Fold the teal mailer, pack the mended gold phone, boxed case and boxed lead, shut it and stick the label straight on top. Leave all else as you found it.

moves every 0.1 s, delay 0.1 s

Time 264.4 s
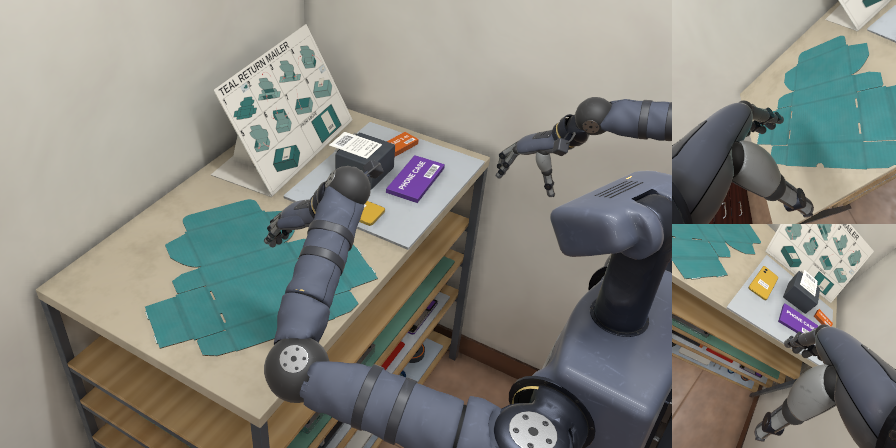C539 R604738575500600500421500562096t515488623i521606624m504606625r487607622l472604602e693677523 L488731514500600500579500438096t515512623i521394624m504394625r487393622l472396602e487710426

hold
R500498500 L500498500
R500493500e500493500 L500493500e500493500
R500486500e500485500 L500485500e500485500
R500479500e500480500 L500479499e500480500
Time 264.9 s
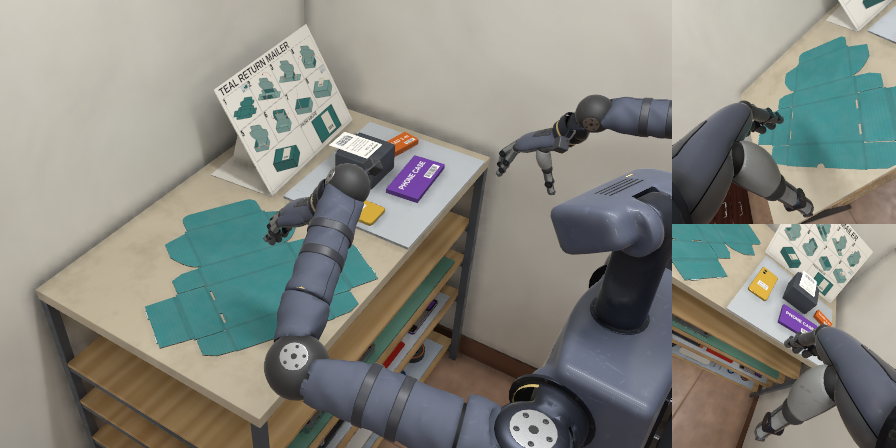C539 R604735575500600500421500562096t515488623i521606624m504606625r487607622l472604602e693674523 L488727515500600500579500438096t515512623i521394624m504394625r487393622l472396602e487707426

R500475499e500480499 L500475499e500478501
R500476499e501481499 L500477500e500479501
R500479500e500481500 L501480500e500480500
R500481500e500480500 L500481500e500481500
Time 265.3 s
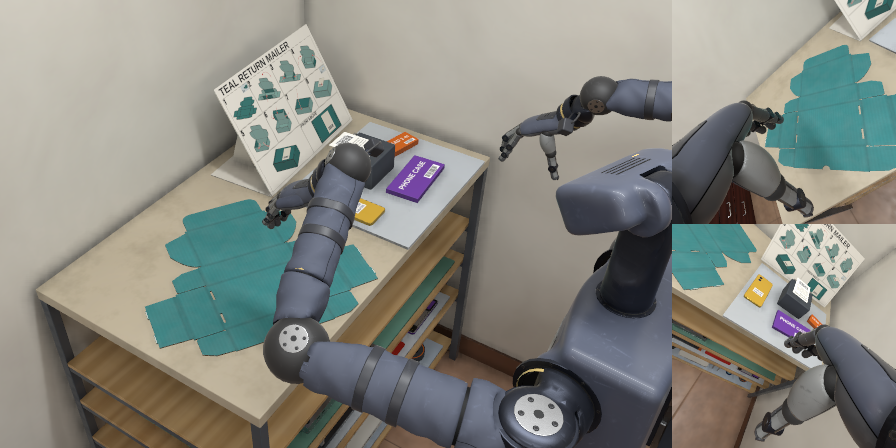C539 R604725575500600500421500562096t515488623i521606624m504606625r487607622l472604602e693665523 L489717514500600500579500438096t515512623i521394624m504394625r487393622l472396602e487698426

R500480500e500480500 L500480500e500480500
R500480500e500480500 L500480500e500480500
R500480500e500480500 L500480500e500480500
R500481500e500480500 L500481500e500481500
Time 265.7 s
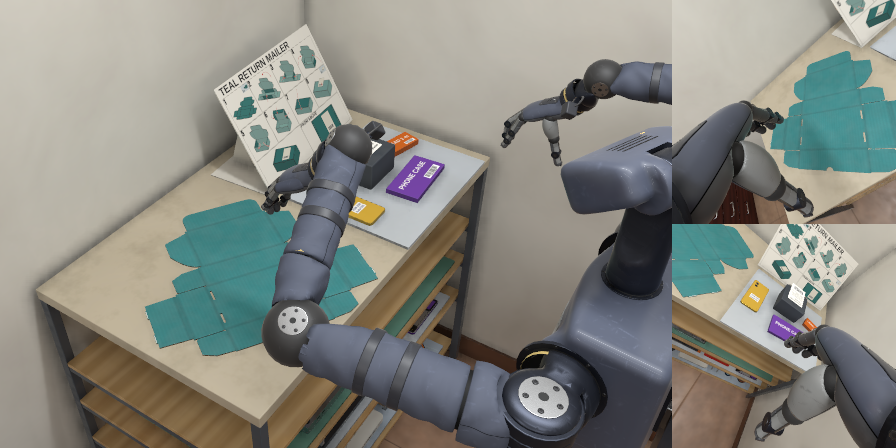C539 R604716575500600500421500562096t515488623i521606624m504606625r487607622l472604602e693657523 L488709514500600500579500438096t515512623i521394624m504394625r487393622l472396602e487689426

R500481500e500481500 L500481500e500481500
R500482500e500481500 L500481500e500481500
R500481499e500481500 L500481499e500481500
R500483499e500481500 L500483499e500482499
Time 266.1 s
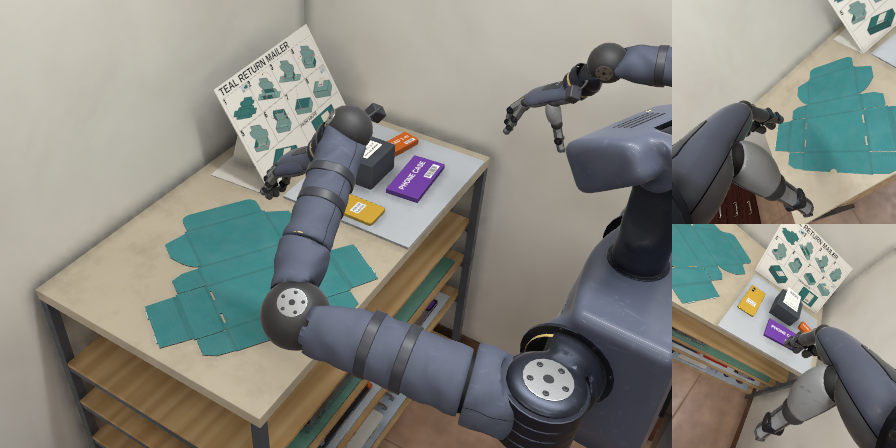C539 R604708575500600500421500562096t515488623i521606624m504606625r487607622l472604602e693648523 L488700514500600500579500438096t515512623i521394624m504394625r487393622l472396602e487681426

R500487500e500482501 L500488500e499485499
Re500489501 L500494500
R500499500
hold
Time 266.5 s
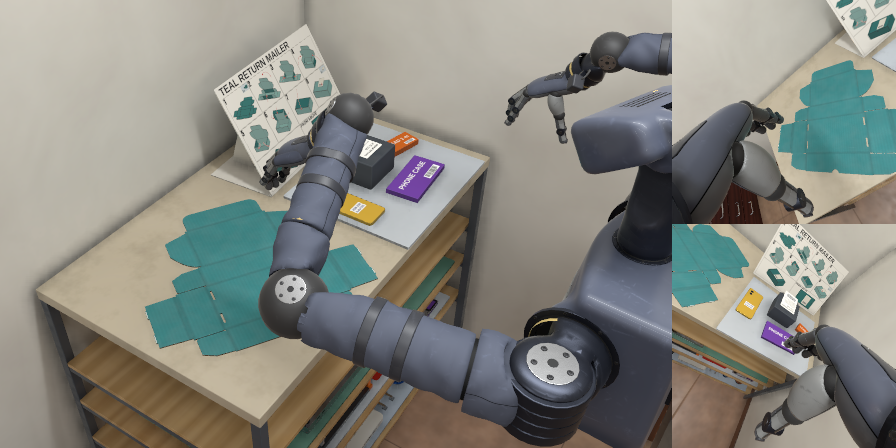C539 R604705575500600500421500562096t515488623i521606624m504606625r487607622l472604602e693643523 L489697514500600500579500438096t515512623i521394624m504394625r487393622l472396602e487677426

hold
hold
hold
B502500493
L500500500 B506500479
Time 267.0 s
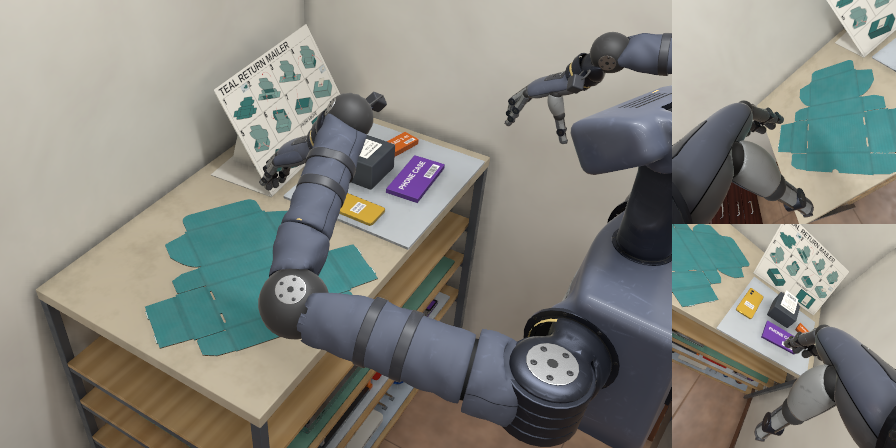C539 R605705575500600500421500562096t515488623i521606624m504606625r487607622l472604602e693643523 L488697514500600500579500438096t515512623i521394624m504394625r487393622l472396602e487677426

B511500463
R501501502 L501501503 B516499450
B519499439
B521499433
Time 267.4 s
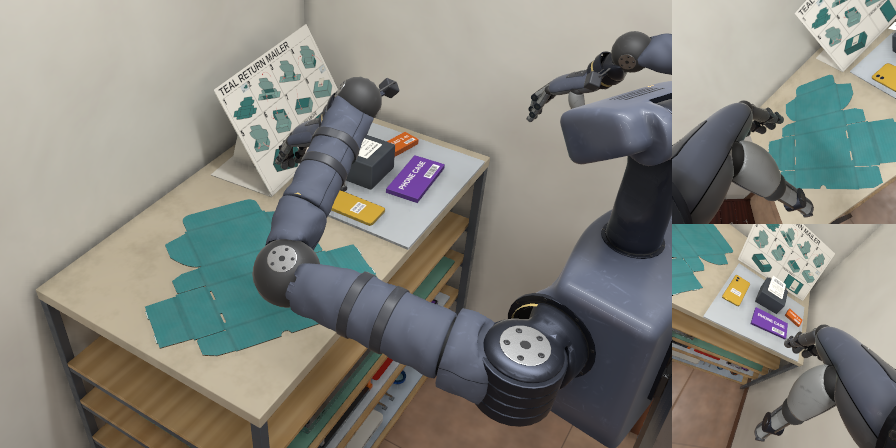C539 R621705579500600500431500573096t515488623i521606624m504606625r487607622l472604602e701643514 L498697536500600500569500428096t515512623i521394624m504394625r487393622l472396602e484677449

R501500500 L501499501 B522499430
R501499499 B522499429
B520499433
B518499442
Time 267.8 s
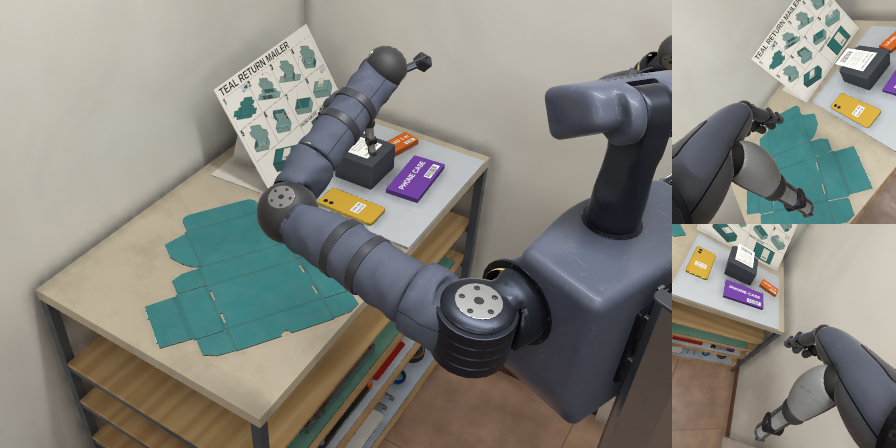C539 R643705580500600500446500584096t515488623i521606624m504606625r487607622l472604602e709644503 L514697561500600500555500416096t515512623i521394624m504394625r487393622l472396602e483677474

L500500499 B515499454
R499499499 L499500498 B510500468
B505500484
R498499498 L497499497 B503500500
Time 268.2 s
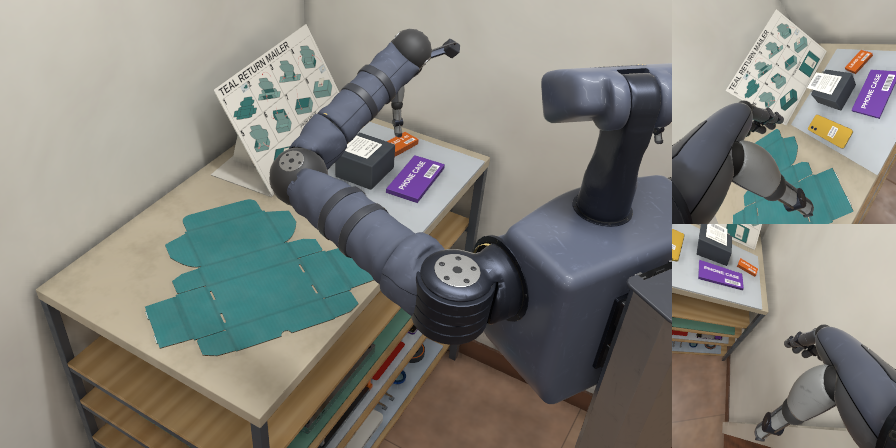C539 R658705579499600500457500590096t515488623i521606624m504606625r487607622l472604602e714644493 L527697576500600500544500410096t515512623i521394624m504394625r487393622l472396602e487677496

B505500517
B510500534
R496500503 L497501501 B515500548
B519501559
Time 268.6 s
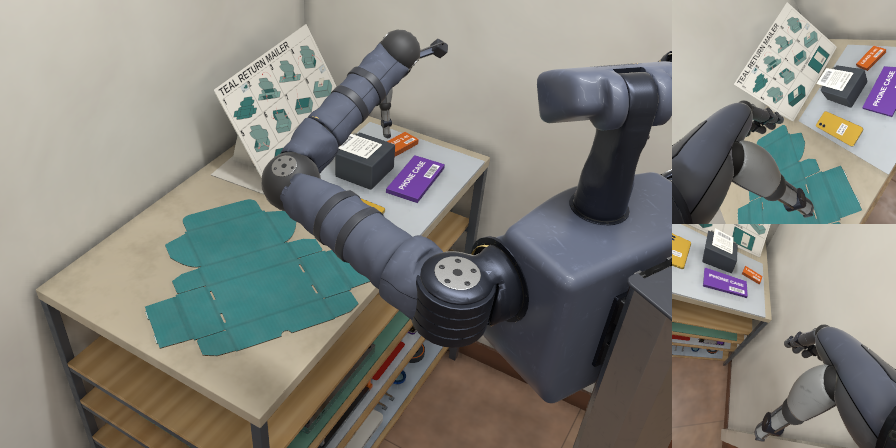C539 R645704587499600500449500586096t515488623i521606624m504606625r487607622l472604602e707644506 L514697572500600500551500414096t515512623i521394624m504394625r487393622l472396602e480677490

B521501567
L498500499 B522501570
B522501569
R500499498 L500499498 B521501566
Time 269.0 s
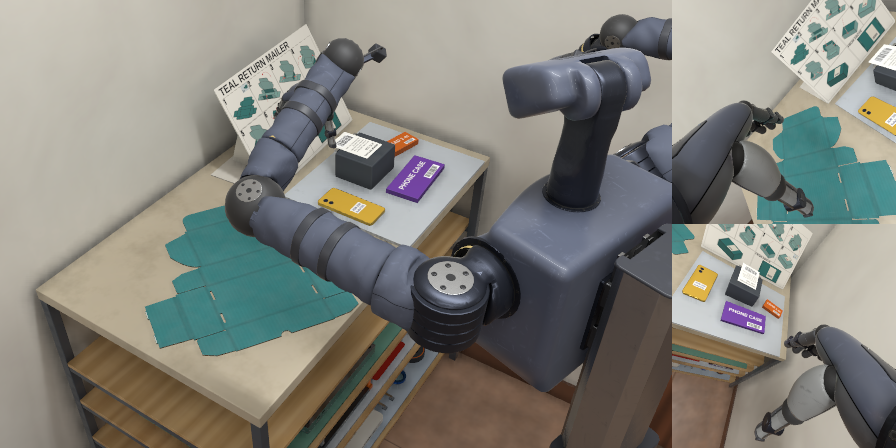C539 R613705600500600500435500576096t515488623i521606624m504606625r487607622l472604602e693644528 L488697562500600500565500424096t515512623i521394624m504394625r487393622l472396602e471677478

B519501558
B515501546
R502500500 L501499500 B510500532
L503498500 B505500515
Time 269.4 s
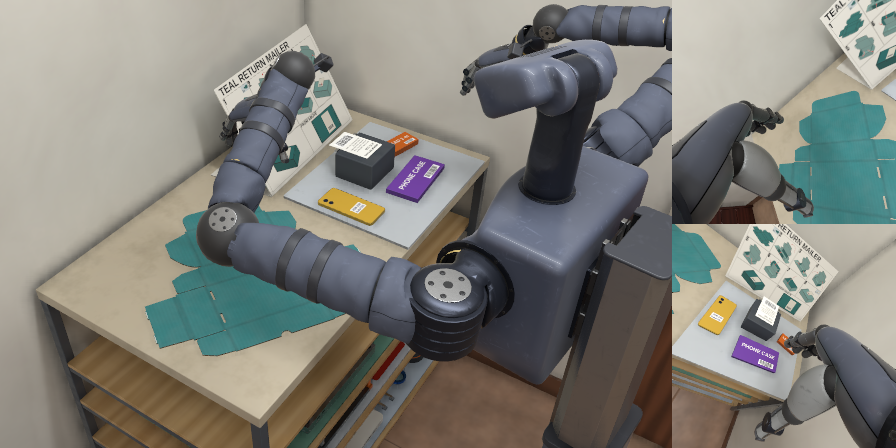C539 R583705607500600500423501564096t515488623i521606624m504606625r487607622l472604602e673643550 L465698549500600500577500436096t515512623i521394624m504394625r487393622l472396602e463677461

R505499499 L505498500
hold
hold
hold
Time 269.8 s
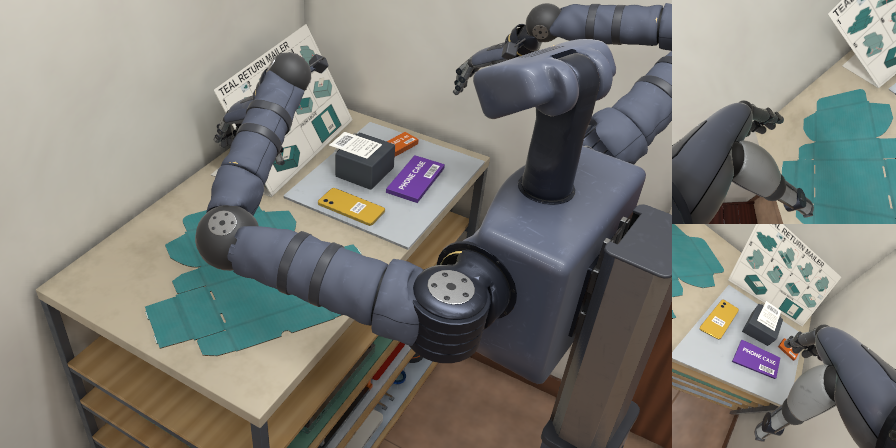C539 R582705607500600500422500563096t515488623i521606624m504606625r487607622l472604602e669644553 L465697548500600500578500437096t515512623i521394624m504394625r487393622l472396602e462677459

hold
hold
hold
hold
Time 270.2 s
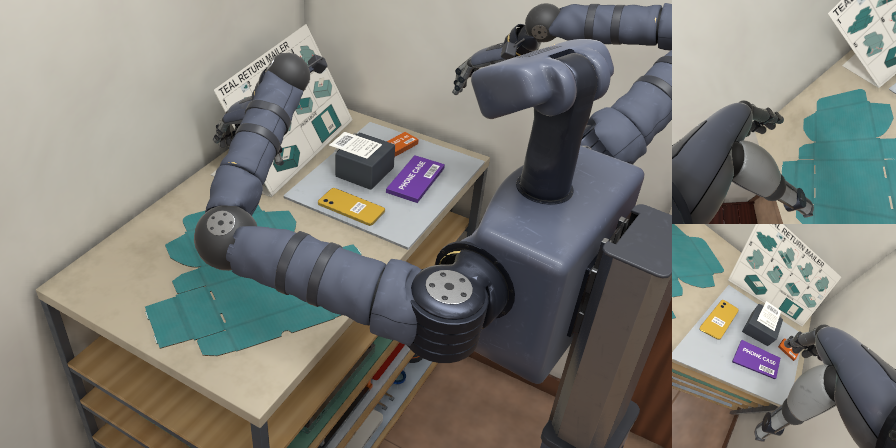C539 R582705607500600500422500563096t515488623i521606624m504606625r487607622l472604602e669644553 L465697548500600500578500437096t515512623i521394624m504394625r487393622l472396602e462677459

R500501500
R498503499499499499500
R496507498e499507508
R495511497499498498500e499512512
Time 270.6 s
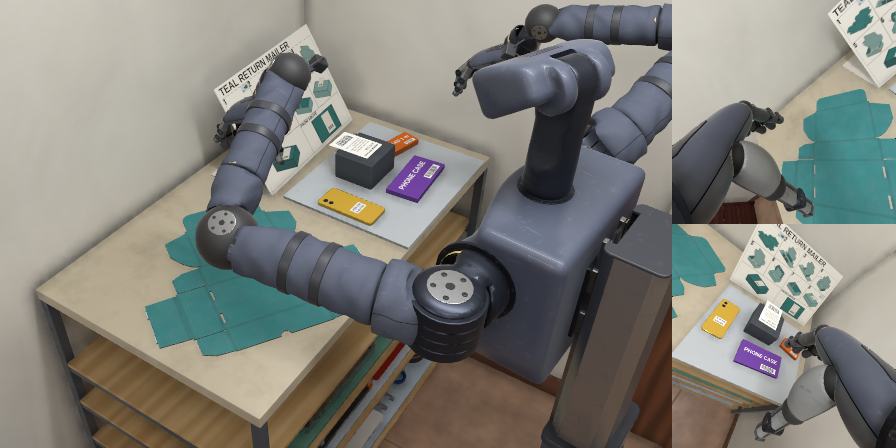C539 R581705607501600499422501563096t515488623i521606624m504606625r487607622l472604602e669644554 L465697548500600500578500437096t515512623i521394624m504394625r487393622l472396602e462677459

R494515496498497497500e498516516
R492519496497497496500e496520520
R490522495497497495500e495524523
R487524495498496495500e493527525
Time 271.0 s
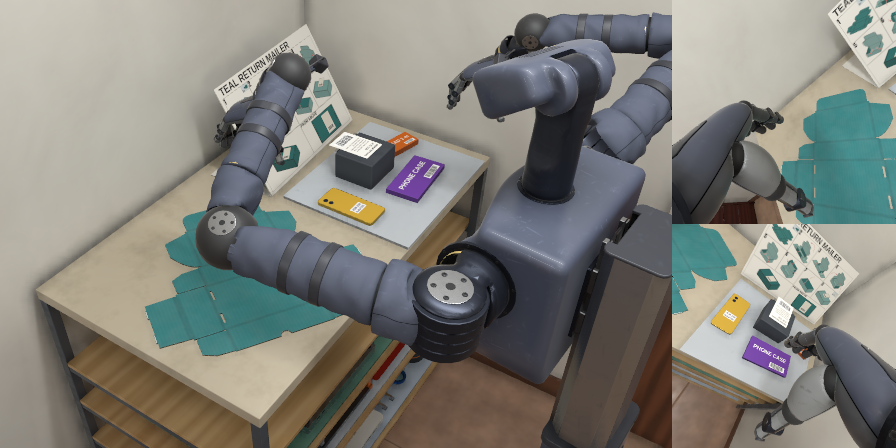C539 R578714605507600495419508559096t515488623i521606624m504606625r487607622l472604602e668653563 L465697548500600500578500437096t515512623i521394624m504394625r487393622l472396602e462677459

R485526494499496495500e491533527
R483527493499497495500e488538528
R481526493499497495500e486540527
R480526493500498496500e481546526
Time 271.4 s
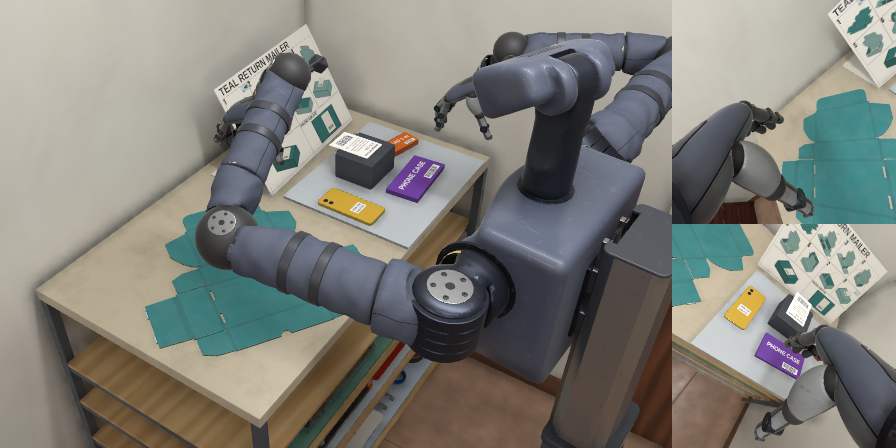C539 R571725602514599494417515554096t515488623i521606624m504606625r487607622l472604602e663669575 L465697548500600500578500437096t515512623i521394624m504394625r487393622l472396602e462677459

R478525492501500497500
R475523492502501498500
R474522491503502498500e474552517
R473519491503503500500e470553513
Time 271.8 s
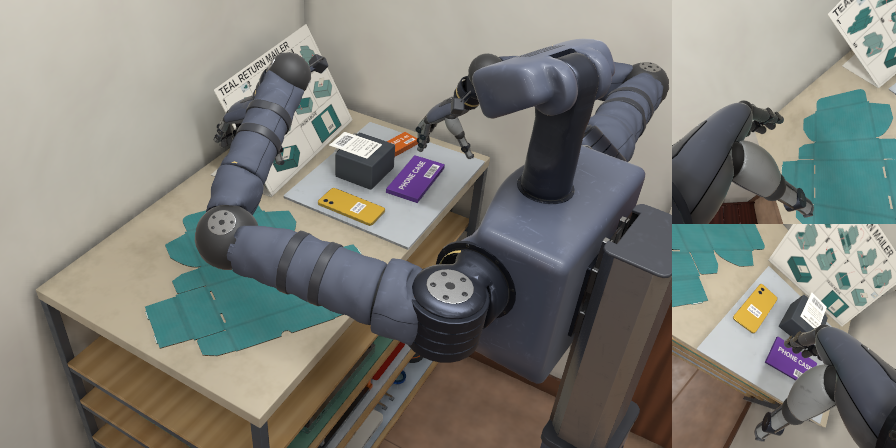C539 R562734599518598496418517555096t515488623i521606624m504606625r487607622l472604602e656684582 L465697548500600500578500437096t515512623i521394624m504394625r487393622l472396602e462677459

R473516490502505501500e470552508
R473513490502507502500e468548505
R475511489502508502500e468544501
R477509488502509503500e468543497
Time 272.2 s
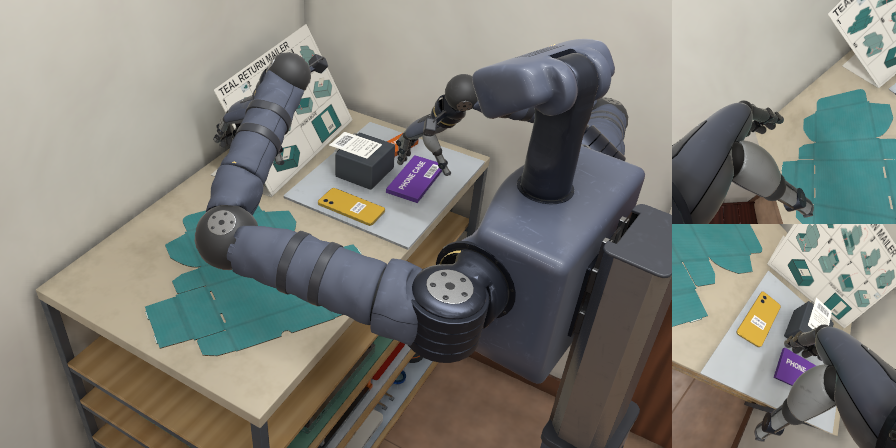C539 R549742594515599497424513564096t515488623i521606624m504606625r487607622l472604602e639711586 L465697548500600500578500437096t515512623i521394624m504394625r487393622l472396602e462677459

R478506488501509504500e469541493
R480505488501509504500e470537491
R483504489500510503500e472531490
R486503489499509503500e475527489
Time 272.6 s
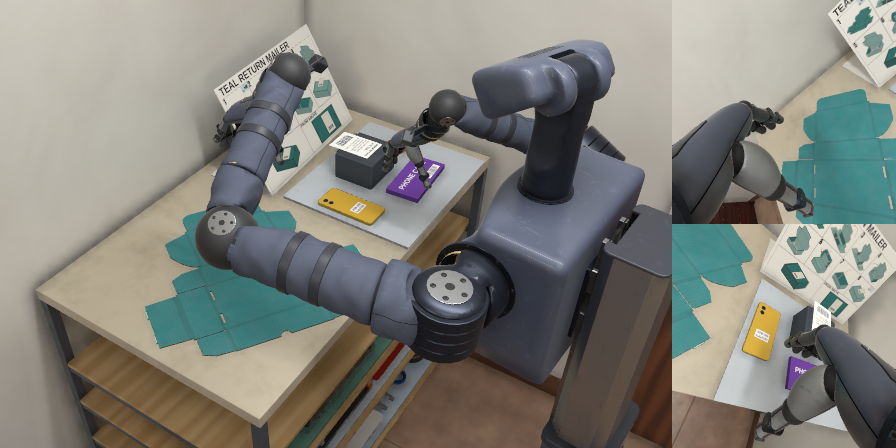C539 R541744590509599497432509573096t515488623i521606624m504606625r487607622l472604602e629724583 L465697548500600500578500437096t515512623i521394624m504394625r487393622l472396602e462677460

R489502490499508503500e479522489
R491501491499507503500e482518490
R493501493499506502500e485513492
R495501495500504501500e489509494
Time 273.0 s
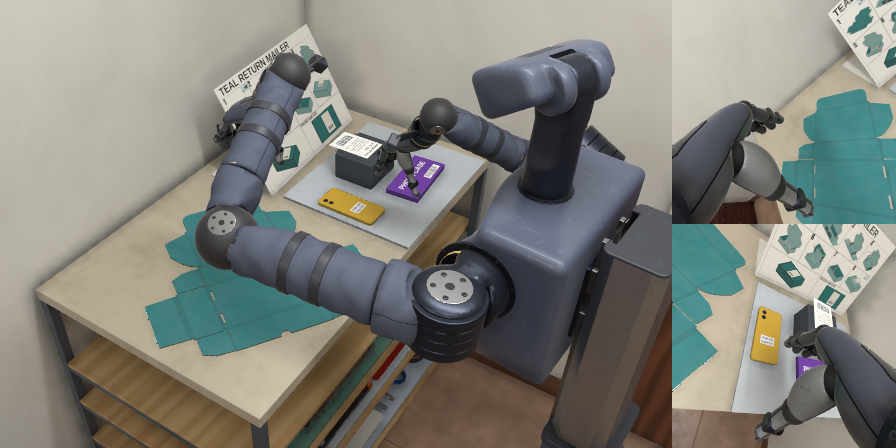C539 R536745586504600494441508580096t515488623i521606624m504606625r487607622l472604602e620734578 L465697548500600500578500437096t515512623i521394624m504394625r487393622l472396602e462677459

R497500497500502500500e494505497
R499500499
hold
hold
hold
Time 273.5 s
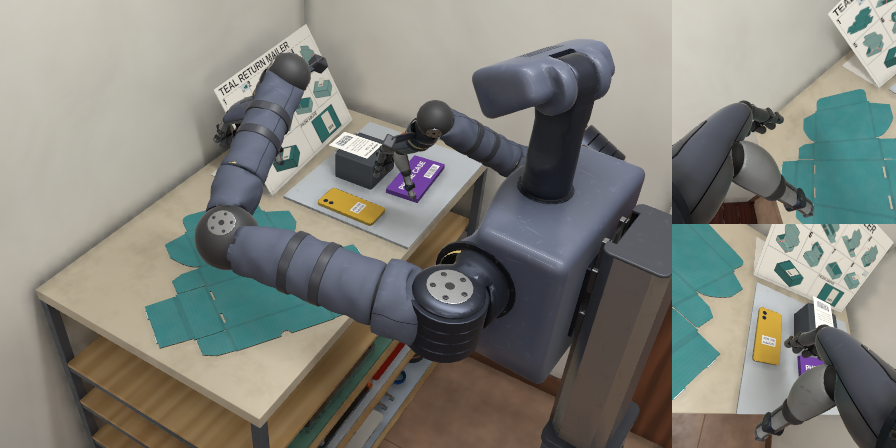C539 R535745585504600494443507582096t515488623i521606624m504606625r487607622l472604602e616736577 L465697548500600500578500437096t515512623i521394624m504394625r487393622l472396602e462677459

R479513489499504500500 L484521494499504499500
R457525479498508499500 L468542488498509499500
R445530473498509498500 L458553485498511498500
R445530474499509498500 L457552485498510498500
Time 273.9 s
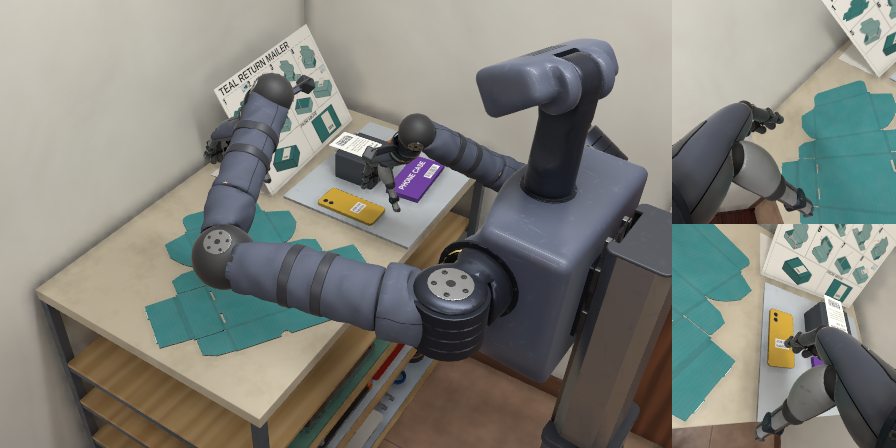C539 R524752579504600491449510586096t515488623i521606624m504606625r487607622l472604602e607740574 L457708545501600498572498431096t515512623i521394624m504394625r487393622l472396602e460683454

R454531477499508499500 L461550486498510498500
R465531482499506500500 L464549487498510499500e497522478
R480532491500504500500 L464549487499510499500e498518481
R491529497 L462549486499510499500
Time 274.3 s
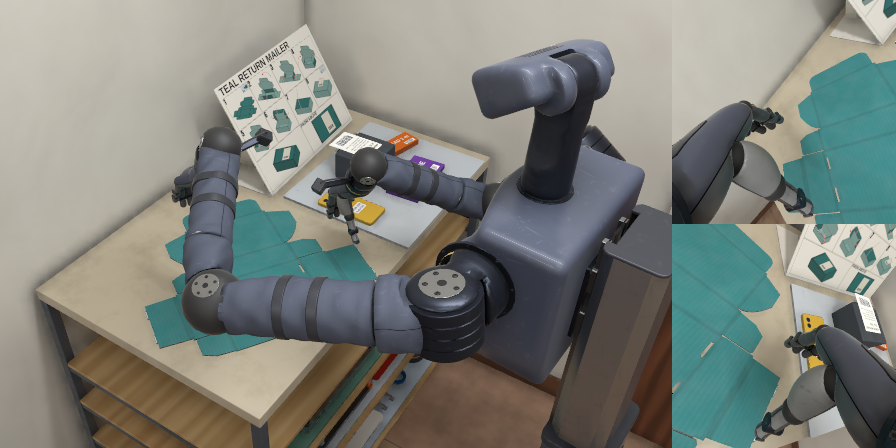C539 R506765570505599489459512590096t515488623i521606624m504606625r487607622l472604602e588745565 L439731539503600494560493421096t515512623i521394624m504394625r487393622l472396602e457694444

R498518500 L461550486498511499500
R500506500 L462550487498510498500
L465549488498510499500
L468548489499509499500
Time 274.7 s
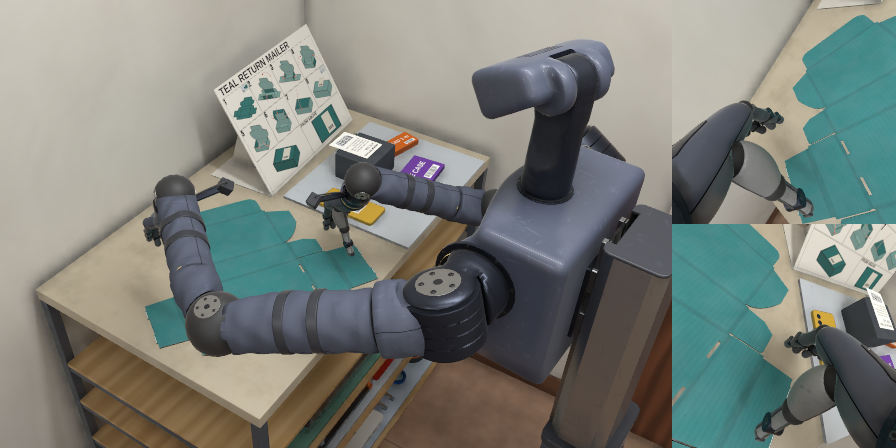C539 R505772570505599489460512591096t515488623i521606624m504606625r487607622l472604602e588747562 L421755532505599490545489412096t515512623i521394624m504394625r487393622l472396602e459704441

L478546493500506500500
L489540498
L498524501500501501500
L500507501
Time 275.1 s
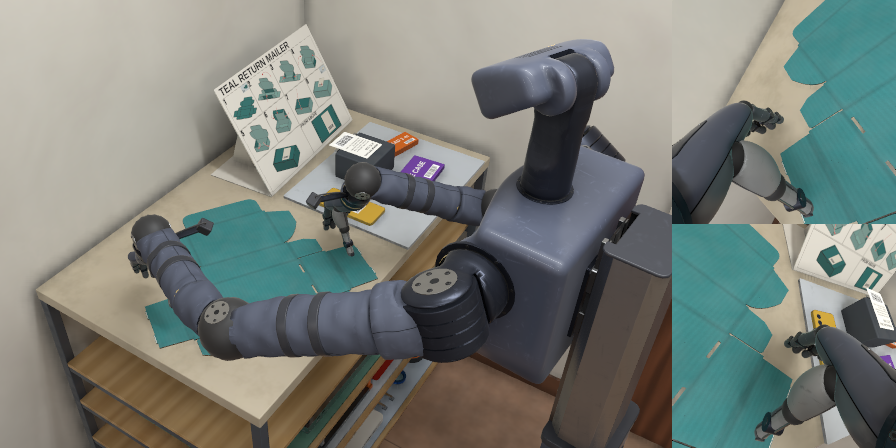C539 R505772570505599489460512591096t515488623i521606624m504606625r487607622l472604602e588747562 L415771530505599489540488409096t515512623i521394624m504394625r487393622l472396602e462711446

hold
L500499499
R500503500 L500502499
R502517498 L502516498
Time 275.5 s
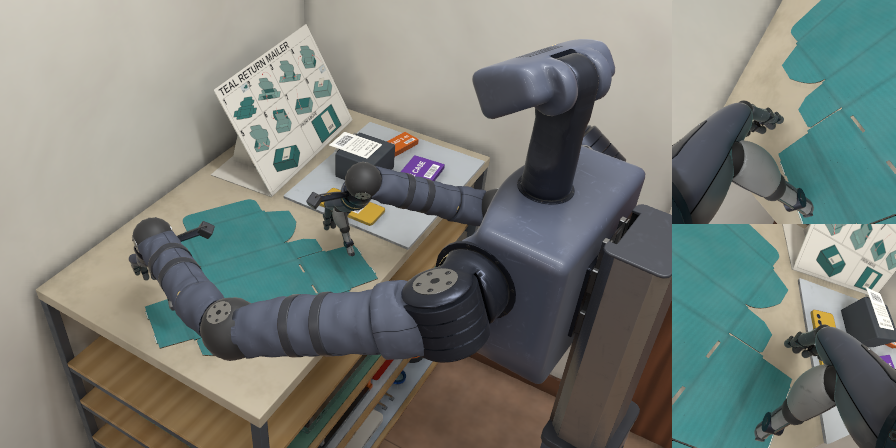C539 R505772570505599489460512591096t515488623i521606624m504606625r487607622l472604602e588747562 L415771530504599489540488409096t515512623i521394624m504394625r487393622l472396602e462711446

R503530496 L503530497
R502529496 L504530497
R500520495 L504520498500500500500
R499510491 L507510496e499502494
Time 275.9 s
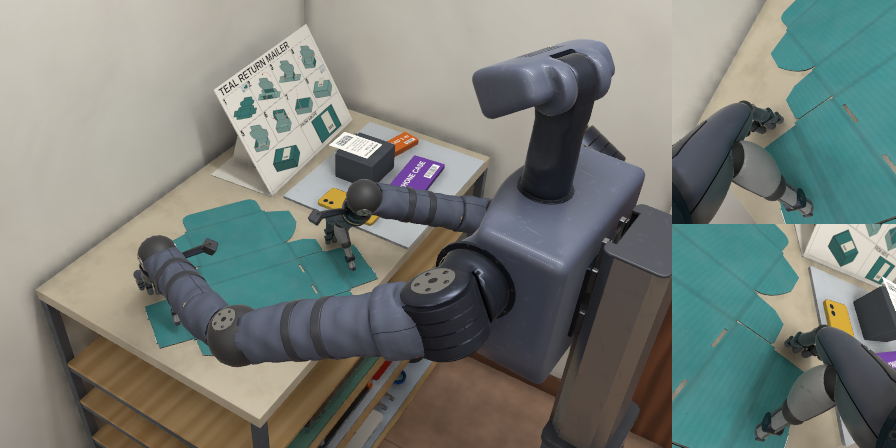C539 R505783568505599489460512591096t515488623i521606624m504606625r487607622l472604602e592750559 L416783529505599489540488409096t515512623i521394624m504394625r487393622l472396602e464716446

R500504488 L510503491
R504503490499496500500e506501502 L516502482499496500500
R508503494498492500500m501495501 L521502475499493499500
R511503496498491499500m501494502 L524502470500491499500
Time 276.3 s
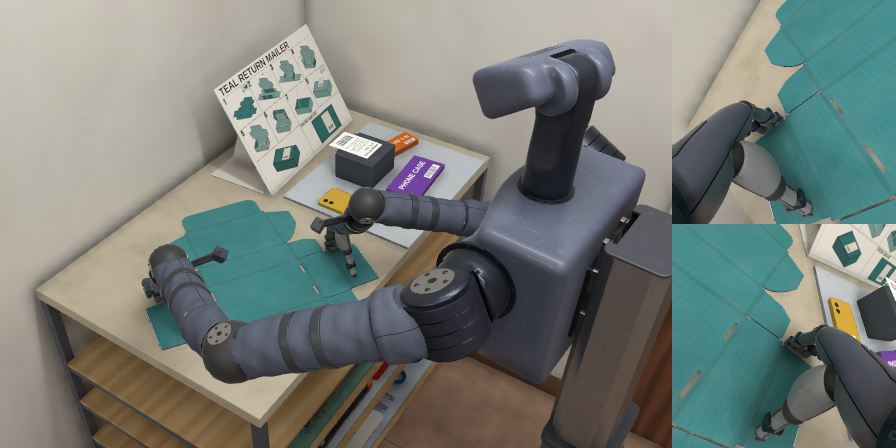C539 R506783565505599491457510589096t515488623i521606624m504611624r487607622l472604602e592751559 L421783524504599490544489411096t515512623i521394624m504392625r487393622l472396602e463716439

R512502496498491499500m501493502 L526502470499491499500m500503501
R511503496499490499500m500492502 L526502470499491499500
R510503496499490499500m500492502 L526502471499491499500m500503501
R510503496498491499500 L526502471499490499500m501503501
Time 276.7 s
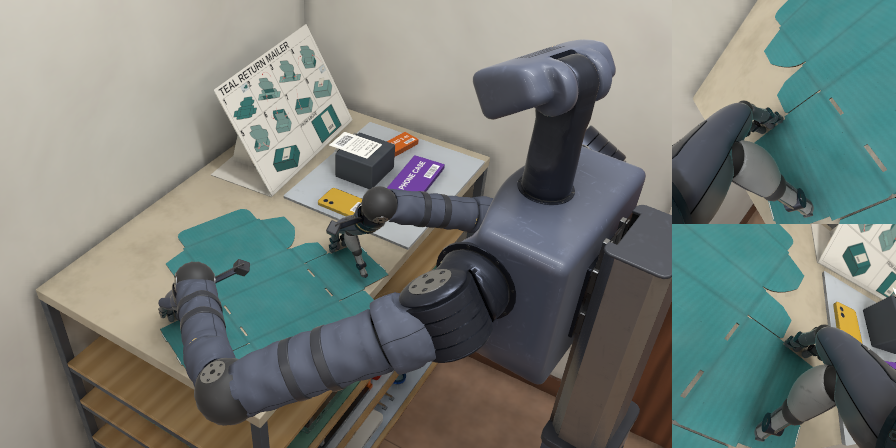C539 R511783564506600492443510582096t515488623i521606624m504608625r487607622l472604602e600750562 L434783510506599491557490418096t515512623i521394624m504392625r487393622l472396602e463717417

R510503496498491499500m500493502 L527502472499490499500m501504501e503496471
R510503495498491498500m500493502 L527502472499491498500e504496473
R509503494498491498500 L527502472498491498500
R509503494498491499500m500493501 L528502472498491499500
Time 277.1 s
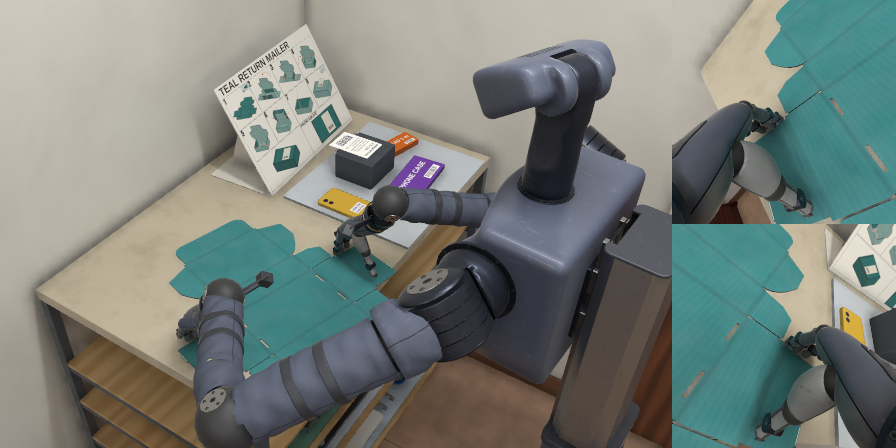C539 R514783563507599492433510573096t515488623i521606624m504607625r487607622l472604602e605749564 L445783499507599492567489427096t515512623i521394624m505393625r487393622l472396602e465716405

R508504494498490499500m500493501 L529502473499491499500m499504500
R508504494499490498500 L529502473499491499500
R508503493499491498500 L529502473499490499500
R508503492498491499500 L529502474499490499500
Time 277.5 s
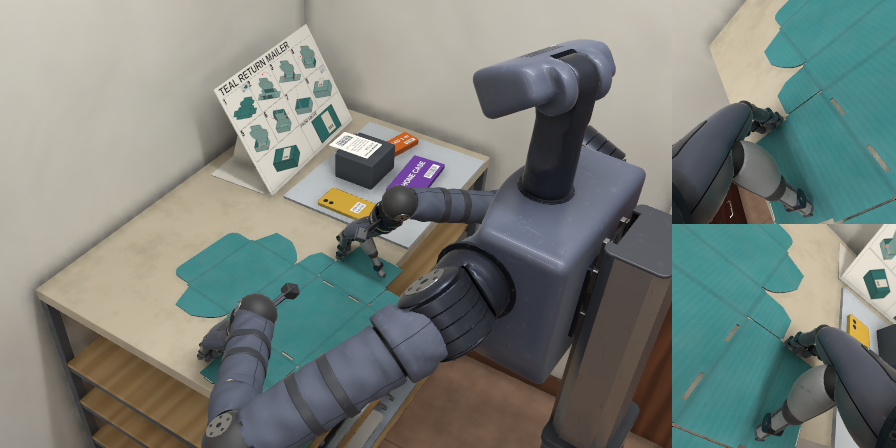C539 R517783560508599494423510564096t515488623i521606624m504606625r487607622l472604602e610747566 L458783487508599494577490437096t515512623i521394624m504395625r487393622l472396602e468716395

R507503493498491499500 L528502476499491498500m500502501
R505503494498493498500 L520502482499494498500
R503501496499496498500 L511500489498496499500m500502501
R501490499 L504489495
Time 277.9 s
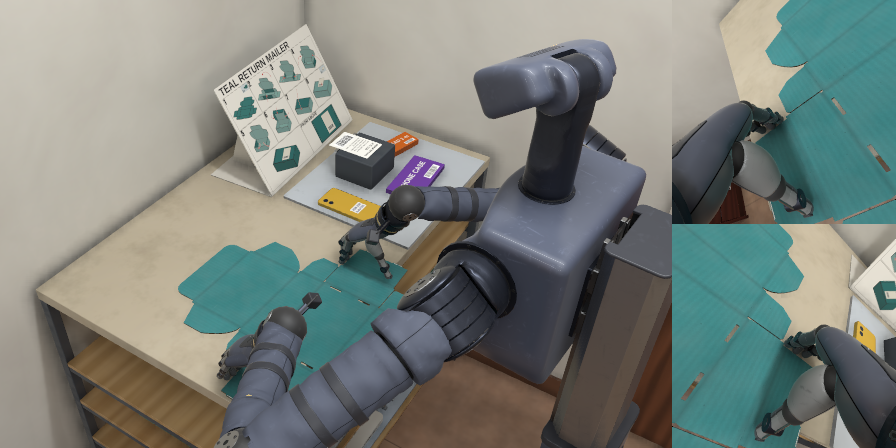C539 R519783558509599494418511556096t515488623i521606624m504604626r487607622l472604602e612746567 L466783480509599494582489444096t515512623i521394624m504395625r487393622l472396602e471716390

R500480504498496499500m501497501 L503479501e495491501
R501482518497480503500m500503500 L524483519501500501500m500499500e494508520
R504492531495463507500m500505499 L548495536502500503500m500498500e497532542
R505497537494459509500 L557500542502500504500e502542553
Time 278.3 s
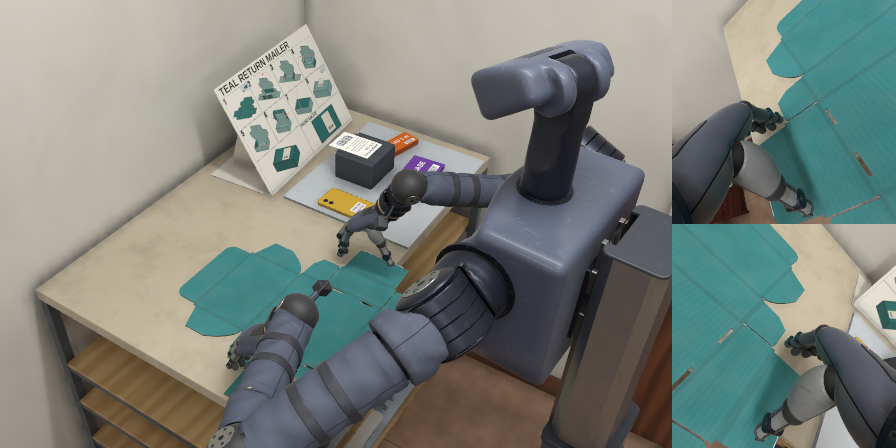C539 R519777564508599493405510529096t515488623i521606624m504604626r488607622l472604602e618738575 L476777487508600495583491445096t515512623i521394624m504395626r487393622l472396602e469720398

R504497537495461509500 L554501540502500503500e507539555
R502497533495463509500m500501500e505473519 L547503534502500502500
R501497531495465508500e494483513 L540504529501500502500
R502497531496465508500 L537504526
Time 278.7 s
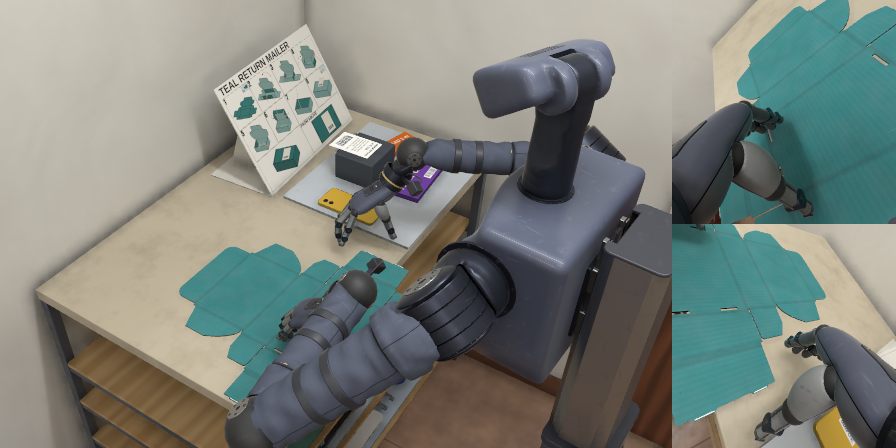C539 R521776577502599488402500480096t515488623i521606624m504606625r487607622l472604602e622729582 L495778501504600498583496445096t515512623i521394624m504394626r487393622l472396602e472732416

R502498532495463508500 L526511520499501498500
R502499534495461509500 L512519511497500495500
R500498522497472507500 L502516503497500495500
R499498507 L499506500
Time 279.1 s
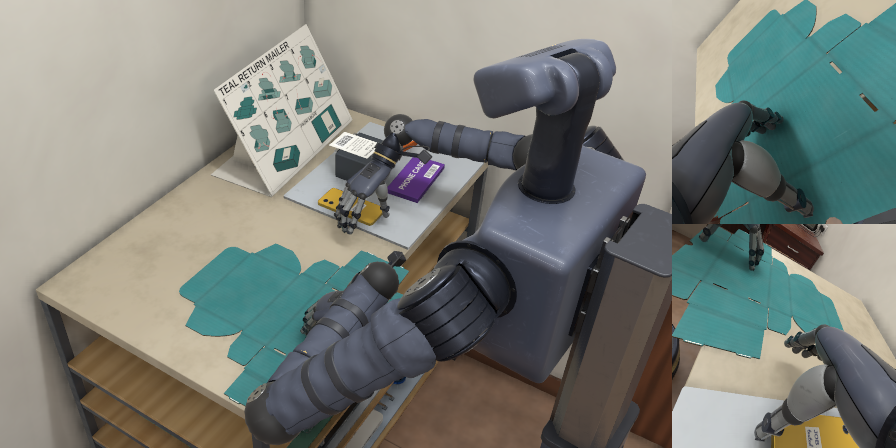C539 R521775591498598481427485434096t515488623i521606624m504606626r487607622l472604602e610727584 L504783509507600496583492445096t515512623i521394624m504394625r487393622l472396602e477740428

R500500500500498500500 Lm501499500
hold
hold
hold
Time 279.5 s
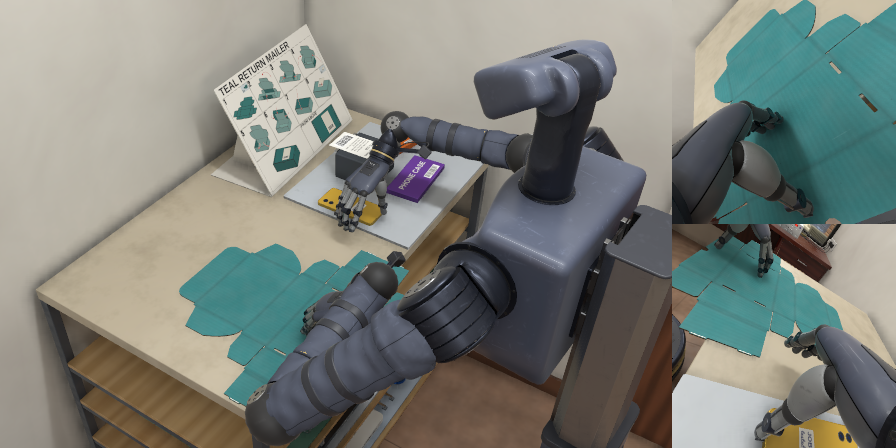C539 R521775591497598481430484430096t515488623i521606624m504606626r487607622l472604602e606727584 L504783508507600496583492445096t515512623i521394624m504394624r487393622l472396602e478740429

Lm501499501
R500500500t502501501i500501500
Rt527518503i501510496m500506499r500502499 Lm500499502
Rt554548493i503520490m500517496r499511496l498503498
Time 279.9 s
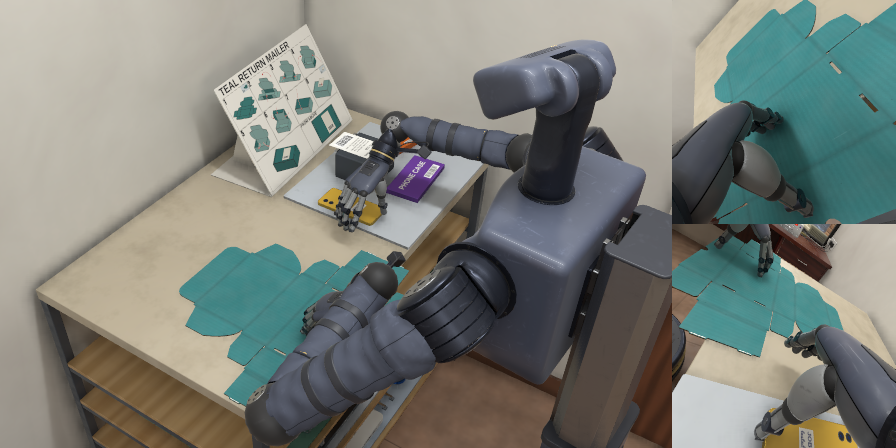C539 R521775591498598481430485430096t522491624i521607624m504608625r487607621l472604602e606727584 L504783508507600496583492445096t515512623i521394624m504394625r487393622l472396602e478740429

Rt556576473i505532478m500533488r497525488l495507495
Rt525588455i505528477m500537481r496528484l491514489 Lm501499501
Rt491570459m500524485l490516486
Rt478540477i501506493m500510491r498510492l493511489
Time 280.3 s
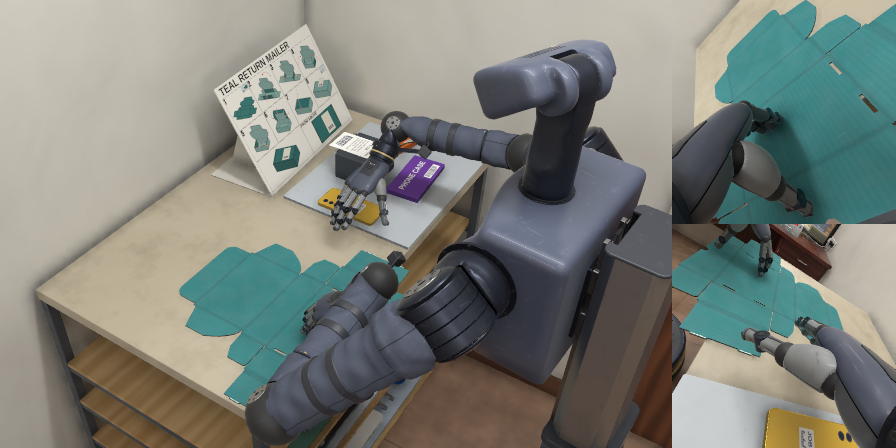C539 R521775591498598481430485430043t575587583i527641599m504648608r484636606l464617593e606727584 L504783508506600496583492445096t515512623i521394624m504394626r487393622l472396602e478740429

Ri500502497m500506494r499508492
Rt490506498i500501499r499506493l499500499
R499506500t495503499l500501498 L500506499500500500500
R499519499l499503496 L501508498504501506500
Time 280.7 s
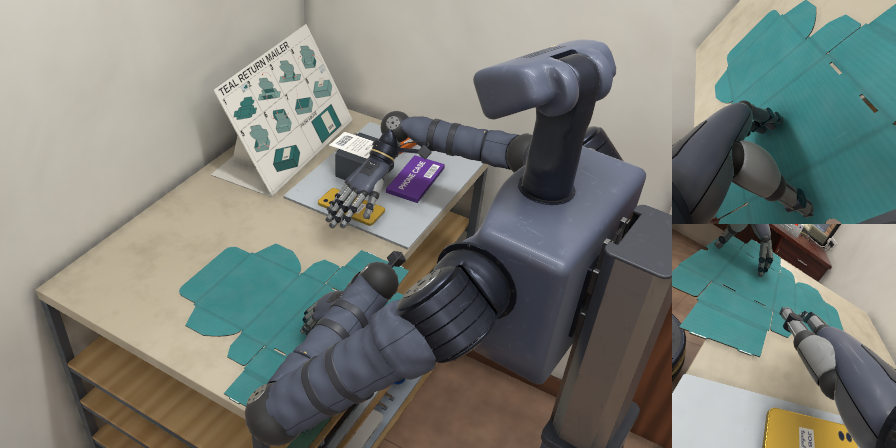C539 R521775591498598481430485430031t558603575i527643597m504654602r483644599l461618591e606727584 L504783508506600496583493445096t515512623i521394624m504394626r487393622l472396602e478740429

R499531498m500501498l499504496 L502508498507501511500m501498500
R499536498t501500500 L502508498509501513500
R498532497m501500500 L503506497510501514500e505505496
R495522493t499500500l500500499 L503506497511500515500e506505497
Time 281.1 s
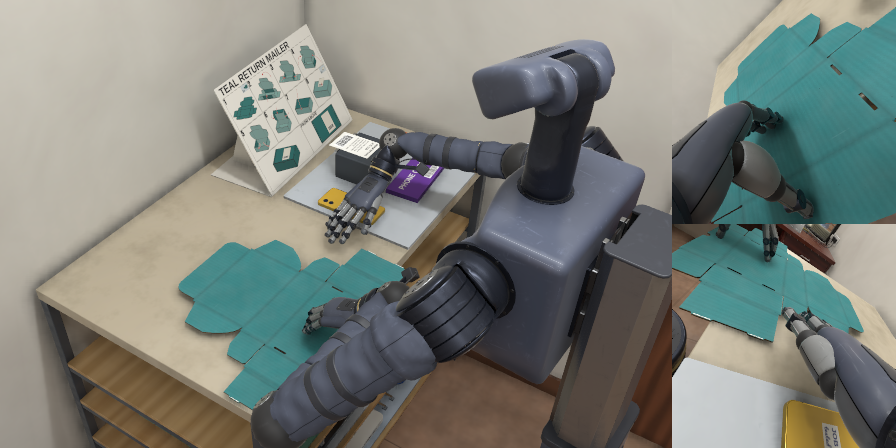C539 R521790590498598480430484430031t557603575i527643597m504655601r482644597l460621587e603732581 L505785508485598510581517445096t515513623i521394624m505392626r487393622l472396602e480743427

R491512487501501500500t498501500m500499501l500500499 L502505498509500513500
R485505478 L501504498505500507500
R484501477l499503496 L499502499499500499500t501499501m500501500
R490499486t501500500 L496502501491500488500m500502500
